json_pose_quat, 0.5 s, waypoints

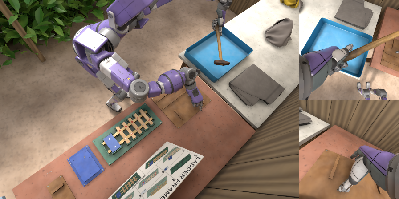R 676 -45 821, 11 7 -99, 87 -49 6, 69, tips 15 -10 123, 15 105 124, 6 44 75, -10 40 66. L 535 363 997, -44 -56 -70, -72 -25 65, 0, tips 64 -97 79, 22 -38 63, 6 -41 52, -12 -41 47. Base. Camera 589 -599 1770, -15 40 -90, 86 50 8
{"right": {"position": [0.676, -0.045, 0.821], "rotation": [0.001, -0.861, -0.505, -0.064], "gripper": 0.069, "thumb": [0.015, -0.010, 0.123], "index": [0.015, 0.105, 0.124], "middle": [0.006, 0.044, 0.075], "ring": [-0.010, 0.040, 0.066]}, "left": {"position": [0.535, 0.363, 0.997], "rotation": [0.384, 0.789, -0.477, -0.048], "gripper": 0.000, "thumb": [0.064, -0.097, 0.079], "index": [0.022, -0.038, 0.063], "middle": [0.006, -0.041, 0.052], "ring": [-0.012, -0.041, 0.047]}, "base": [0.000, 0.000, 0.000]}

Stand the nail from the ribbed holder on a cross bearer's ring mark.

{"right": {"position": [0.676, -0.045, 0.820], "rotation": [-0.003, -0.860, -0.505, -0.065], "gripper": 0.067, "thumb": [0.013, -0.007, 0.124], "index": [0.016, 0.105, 0.124], "middle": [0.006, 0.044, 0.074]}, "left": {"position": [0.536, 0.363, 0.997], "rotation": [0.388, 0.786, -0.480, -0.040], "thumb": [0.064, -0.095, 0.080], "index": [0.022, -0.039, 0.058], "middle": [0.005, -0.045, 0.052], "ring": [-0.012, -0.042, 0.046]}}
